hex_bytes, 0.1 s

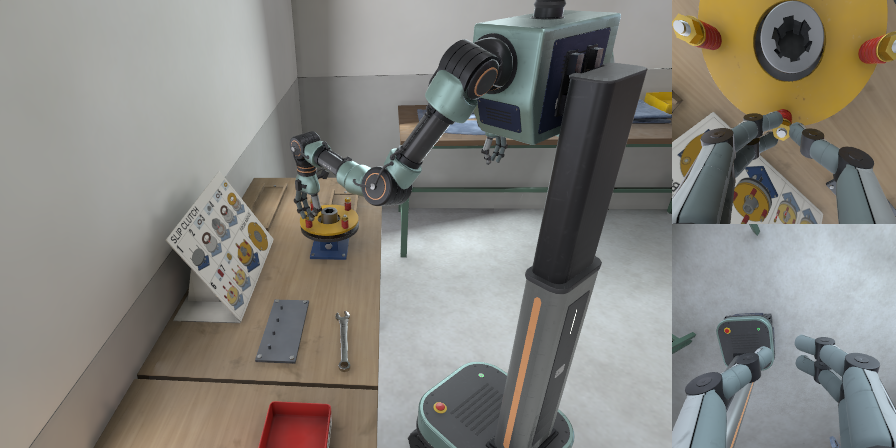R 538 659 1567, 0 100 0, 79 0 61, 22, tips 0 -20 145, 12 19 146, -12 19 147. L -116 700 1275, -3 100 4, 66 5 -75, 7, tips 0 13 145, 12 -10 146, -12 -13 146. Base. Camera 1699, -2 50 87, 100 4 0

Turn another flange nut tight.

800800800800800800D398008008008008008008008008007FB7FC8007F4829AAFFFF80080080080080E7FF8008137F9800800800
